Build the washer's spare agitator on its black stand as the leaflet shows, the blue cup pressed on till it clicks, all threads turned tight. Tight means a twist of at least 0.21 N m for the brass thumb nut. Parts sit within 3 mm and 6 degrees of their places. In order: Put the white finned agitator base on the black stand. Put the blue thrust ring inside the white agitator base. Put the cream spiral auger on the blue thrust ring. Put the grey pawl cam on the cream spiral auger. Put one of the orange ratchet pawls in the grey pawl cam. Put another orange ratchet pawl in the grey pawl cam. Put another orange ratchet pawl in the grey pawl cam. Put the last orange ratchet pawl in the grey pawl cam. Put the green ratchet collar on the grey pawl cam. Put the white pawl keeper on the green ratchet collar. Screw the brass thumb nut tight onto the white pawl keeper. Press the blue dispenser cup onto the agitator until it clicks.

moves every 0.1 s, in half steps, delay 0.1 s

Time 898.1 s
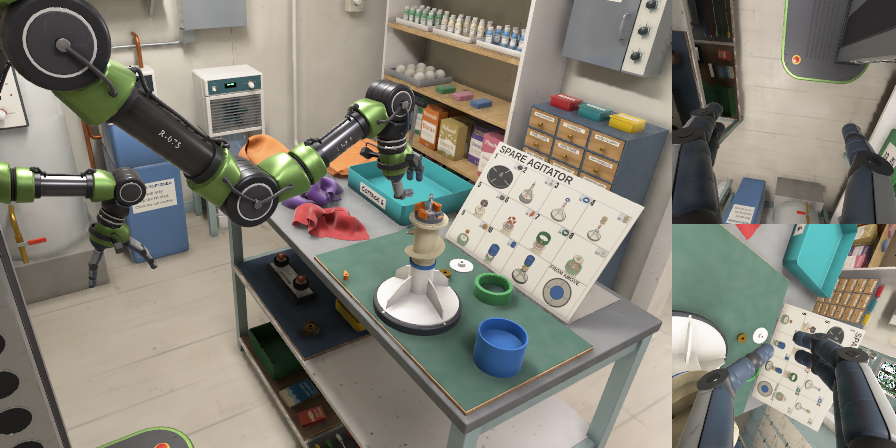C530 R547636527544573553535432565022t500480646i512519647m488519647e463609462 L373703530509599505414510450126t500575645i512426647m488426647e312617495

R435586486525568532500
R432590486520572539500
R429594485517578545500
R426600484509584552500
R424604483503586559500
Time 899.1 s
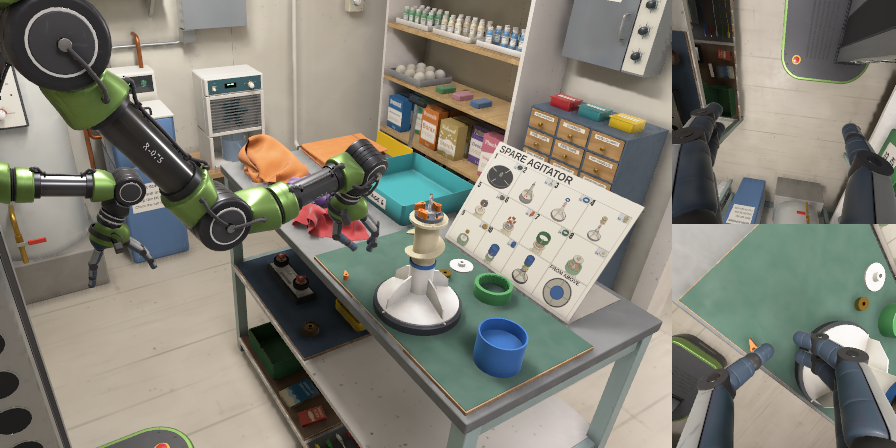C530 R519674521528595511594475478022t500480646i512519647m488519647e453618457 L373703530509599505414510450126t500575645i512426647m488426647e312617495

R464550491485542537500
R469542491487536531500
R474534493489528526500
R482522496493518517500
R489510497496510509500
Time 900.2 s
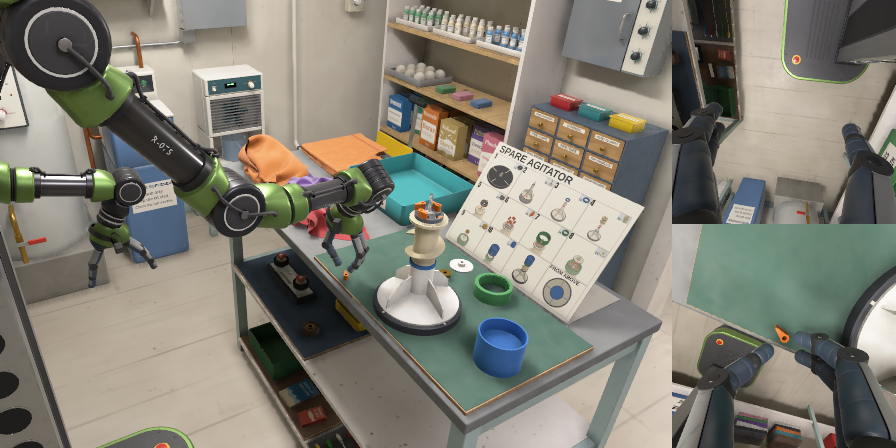C530 R512684519506600497589493456022t500480646i512519647m488519647e457614460 L373703530509599505414510450126t500575645i512426647m488426647e312617495

R496546497
R496540497
R496526497
hold
hold
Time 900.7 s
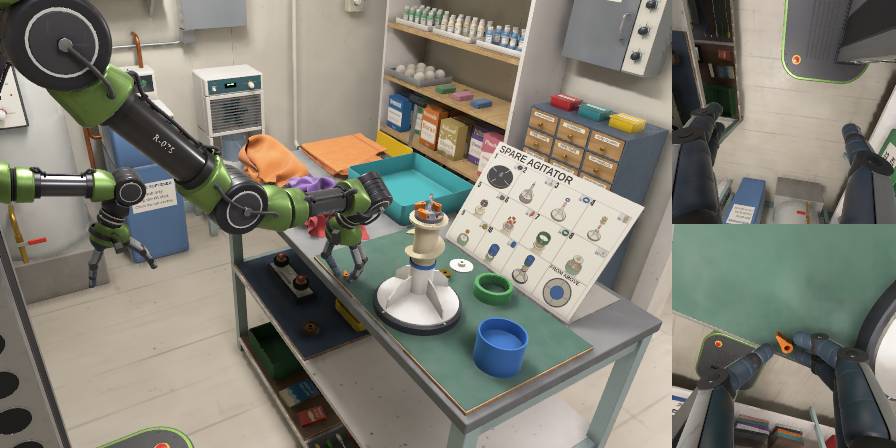C530 R512691519506600497589493455022t500480646i512519647m488519647e458613461 L373703530509599505414510450126t500575645i512426647m488426647e312617495

Rt500504500i500495500m500495500
Rt500505500i500494500m500494500
Ri500494500
Rt500505500i500494500m500494500
Rt500505500i500494500m500494500
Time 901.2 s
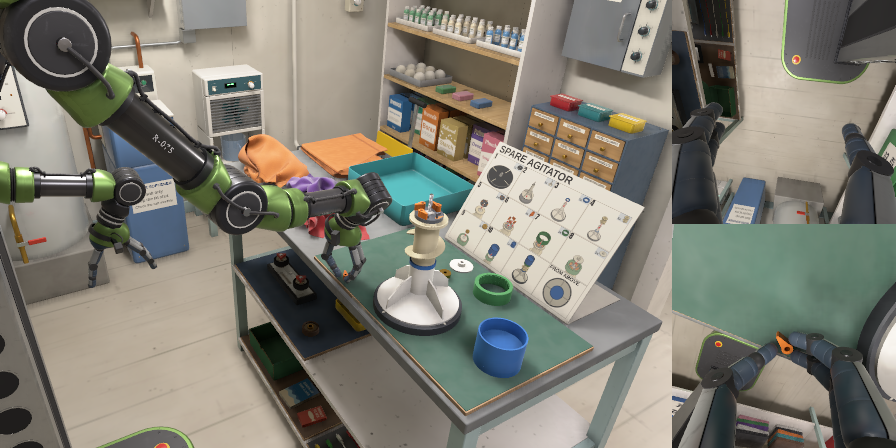C530 R512691519506600497589493455011t500485646i512513647m488513647e458613461 L373703530509599505414510450126t500575645i512426647m488426647e312617495

Rt500505500i500494500m500494500
Rt500505500i500493500m500494500
Rt500503500m500494500
Rt500504498i500497498m500497498
Rt500505497i500497497
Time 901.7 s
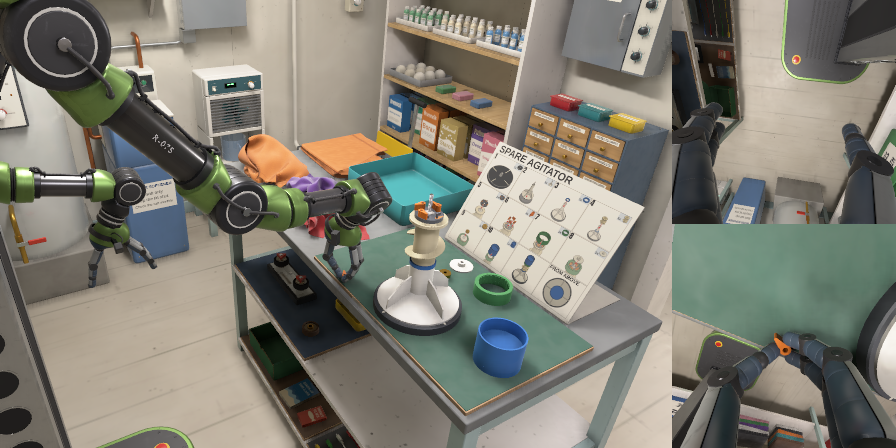C530 R512691519506600497589493455003t500488646i512507648m488507648e458613461 L373703530509599505414510450126t500575645i512426647m488426647e312617495

Rt500507497i500494497m500497498
Rt500507498
Ri500493498
hold
hold
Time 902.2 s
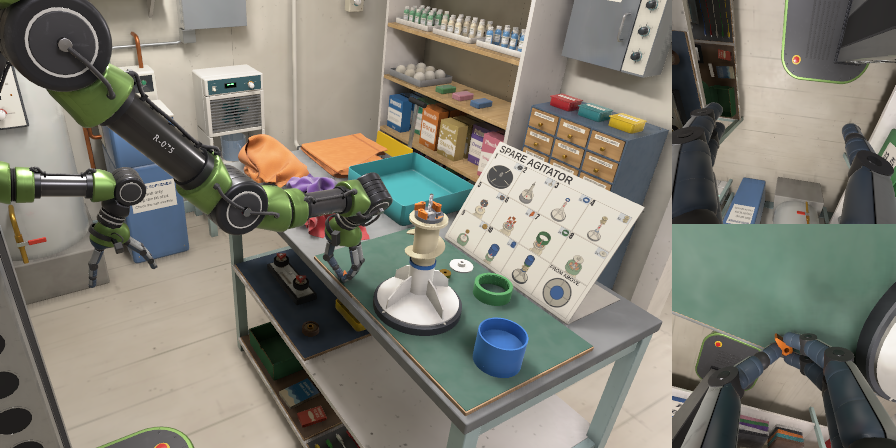C530 R512692519506600497589493455000t500490645i512508648m488506646e458613461 L373703530509599505414510450126t500575645i512426647m488426647e312617495

R502466495502506499500
R503432489504512495500
R508394476509522491500
R509374464511532487500
R510362454515540486500
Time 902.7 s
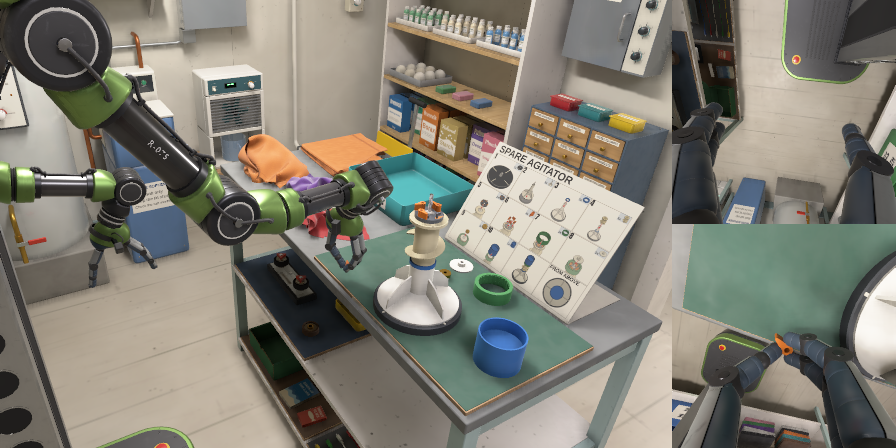C530 R513678516510600500584492446000t500490645i512508648m488506646e453618455 L373703530509599505414510450126t500575645i512426647m488426647e312617495

R513358451516544487500
R516358449515546490500
R524360447512548494500
R540370441511550495500
R558380434508552498500
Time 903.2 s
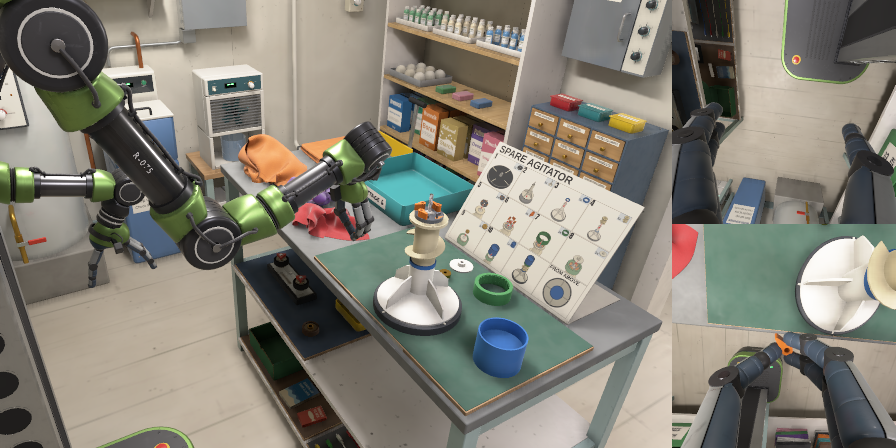C530 R517653507517598505564493424000t500490645i512508648m488506646e449622448 L373703530509599505414510450126t500575645i512426647m488426647e312617495

R571388428505552502500
R579394426503552505500
R581396427500550509500
R582400428497550513500
R583404430497550515500
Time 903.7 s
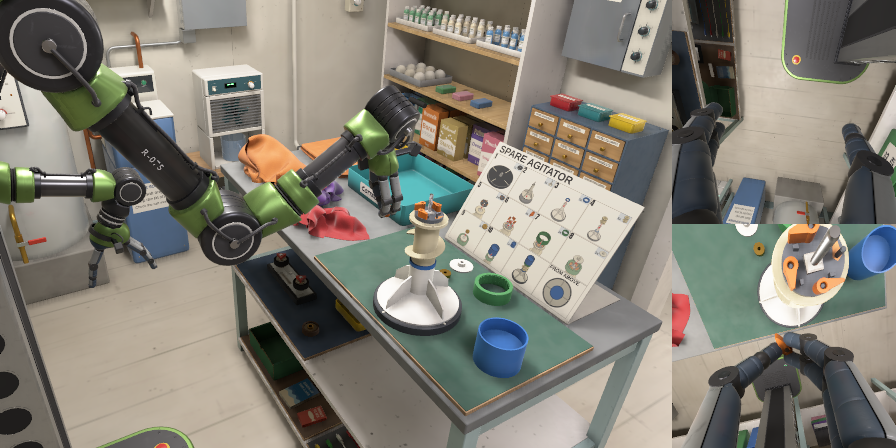C530 R532631493516599502533496406000t500490645i512508648m488506646e458618446 L373703530509599505414510450126t500575645i512426647m488426647e312617495

R585416438495548516500
R596454464493544517500
R602496493493538517500
R585532517494530514500
R559548528496520509500
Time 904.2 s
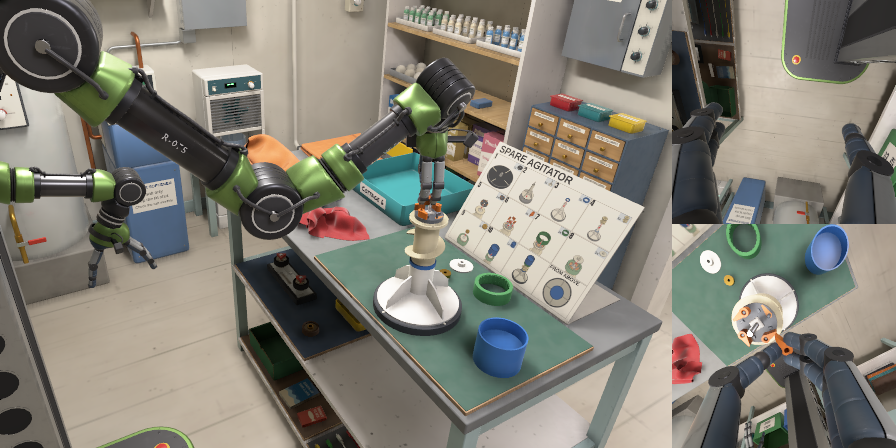C530 R553622486502600494501494400000t500490645i512508648m488506646e478602447 L373703530509599505414510450126t500575645i512426647m488426647e312617495

R531540525
hold
hold
hold
Ri500492497m500498500
